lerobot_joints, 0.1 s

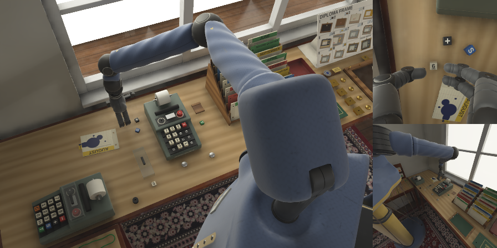R joints 68 49 -97 78 -64 -9 -24, 774 -464 35, -1 0 -100, -78 63 0, 35, tips 0 -30 159, 15 28 160, -15 27 160. Torso joints 907. Base. Camera 140 209 1357, 21 -50 -84, -90 -44 3
{"j1.pos": 68.3, "j2.pos": 49.5, "j3.pos": -97.0, "j4.pos": 77.6, "j5.pos": -64.1, "j6.pos": -8.9, "j7.pos": -24.0, "grip.pos": 23, "thumb_x.pos": 0.0, "thumb_y.pos": -29.8, "thumb_z.pos": 158.6, "index_x.pos": 15.2, "index_y.pos": 27.8, "index_z.pos": 160.3, "middle_x.pos": -15.2, "middle_y.pos": 27.4, "middle_z.pos": 160.0, "t1.pos": 907.1, "forward.pos": 0.0, "left.pos": 0.0, "turn_left.pos": 0.0}

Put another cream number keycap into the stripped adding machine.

{"j1.pos": 67.4, "j2.pos": 48.7, "j3.pos": -97.0, "j4.pos": 76.0, "j5.pos": -63.3, "j6.pos": -8.8, "j7.pos": -24.2, "grip.pos": 16, "thumb_x.pos": 0.0, "thumb_y.pos": -23.8, "thumb_z.pos": 158.6, "index_x.pos": 15.2, "index_y.pos": 22.8, "index_z.pos": 160.3, "middle_x.pos": -15.2, "middle_y.pos": 22.4, "middle_z.pos": 160.0, "t1.pos": 907.0, "forward.pos": -0.1, "left.pos": -0.1, "turn_left.pos": 0.0}
